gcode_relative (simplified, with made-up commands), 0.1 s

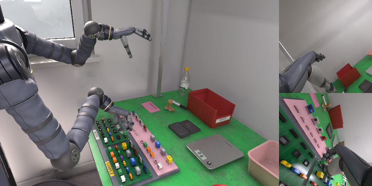R 463 -138 825, -2 -54 -84, 100 -4 0, 8, tips 15 35 124, 24 58 125, 6 58 125, -10 42 56, -22 42 51. L 587 -26 1191, 64 -18 -74, -72 20 -67, 96, tips 15 12 123, 21 -106 124, 4 -106 125, -13 -107 122, -28 -104 102. Base. Camera 164 -823 1421, 42 78 -46, 89 -46 3

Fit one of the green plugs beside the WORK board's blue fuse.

T1 G91 G1 X-17.8 Y11.4 Z-0.1 A0.0 B0.0 C0.0 S0.0
